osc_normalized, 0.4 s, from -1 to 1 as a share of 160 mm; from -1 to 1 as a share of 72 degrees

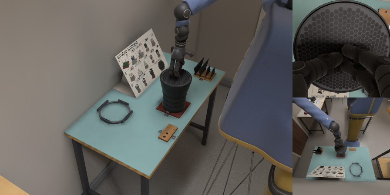R 575 -346 1010, 1 8 -100, 0 100 8, 0, tips 0 -9 176, 15 10 178, -15 10 178. Base. Camera -36 996 2070, 40 -65 -65, -85 -52 0

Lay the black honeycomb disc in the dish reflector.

[0.001, 0.001, 0.014, 0.000, 0.000, 0.000, -0.46, 0.000, -0.516, 0.000, 0.000, 0.492, -0.008, 0.000, 0.497, -0.008, 0.000, 0.000, 0.000]
